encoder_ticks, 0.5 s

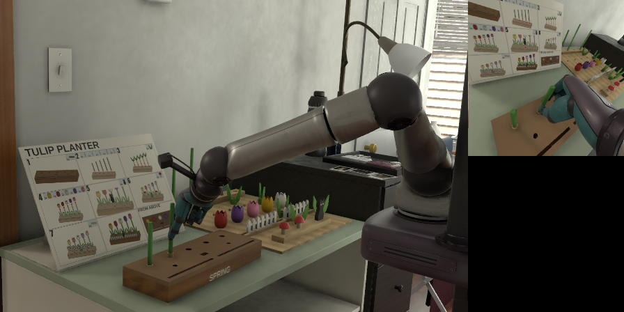R joints -94 61 -61 90 9 38 105, 492 375 104, 31 20 -93, 68 -73 7, 0, tips 16 36 124, 16 55 126, 6 45 63, -10 43 56, -22 42 51. Torso joints 612. Base. Camera -331 1245 495, 60 -78 -17, -79 -61 5
982,2747,1354,3078,2149,2483,3242,0,16,36,124,16,55,126,6,45,63,-10,43,56,-22,42,51,612,0,0,2048

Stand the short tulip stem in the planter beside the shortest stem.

985,2759,1361,3078,2154,2473,3247,0,18,50,119,18,41,120,6,44,63,-10,43,56,-22,42,50,612,0,0,2048
